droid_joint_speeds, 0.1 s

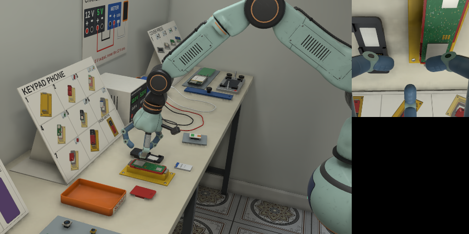R joints -15 45 86 -5 31 -49, 582 160 52, 19 4 -98, 36 93 11, 45, tips 0 -32 133, 26 15 133, -26 15 133. Torso joints 284. Base. Camera 17 1185 654, 37 -85 -38, -90 -44 9

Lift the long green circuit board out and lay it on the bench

[-0.20, 0.07, -0.18, -0.04, 0.35, 0.21, 0.71, 0.000, 0.012, 0.001, -0.010, -0.006, 0.006, 0.000, 0.000, 0.000, 0.000, 0.000, 0.000, 0.00]
